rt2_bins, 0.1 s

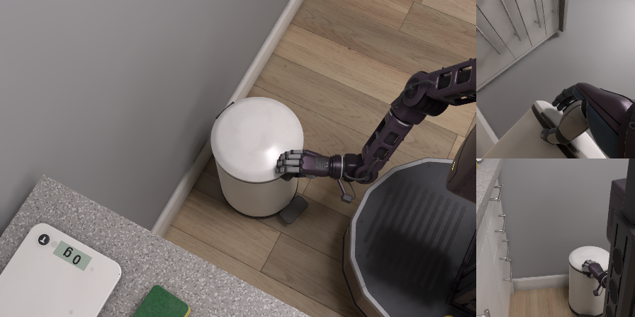R 458 47 362, 74 29 -60, 53 30 79, 43, tips 13 12 104, 18 68 105, 3 67 105, -10 68 102, -23 70 92. Camera 238 568 1868, 22 -31 -93, -88 -47 -5

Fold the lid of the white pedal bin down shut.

0 120 129 129 128 131 126 72 128 118 128 128 138 128 128 138 128 128 137 128 128 134 127
